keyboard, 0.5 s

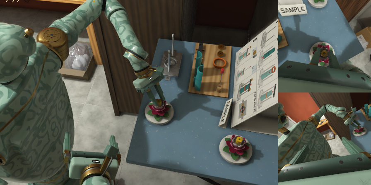R -178 723 397, -23 31 92, 91 40 9, 110. L 11 1002 714, 38 82 -43, -76 0 -66, 27. Camera 1946, -5 80 60, 100 7 0

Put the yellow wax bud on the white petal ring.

L> a2 r24 w2 z40
